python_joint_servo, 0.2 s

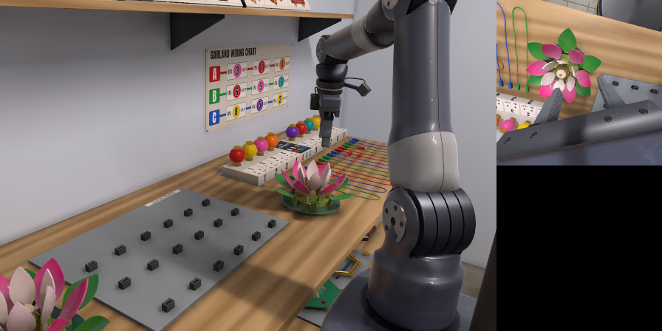R joints 44 25 81 -1 71 107, 382 -320 228, 2 -6 -100, -49 87 -6, 60. Torso joints 470. Base. Camera -26 664 525, 51 -79 -34, -83 -56 4
arm.servo_j([0.771, 0.429, 1.408, -0.025, 1.247, 1.863])
arm.gripper.move(0.060)
torso.move(0.470)
base.move(0.000, 0.000, 0.000)

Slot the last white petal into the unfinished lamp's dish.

finish()
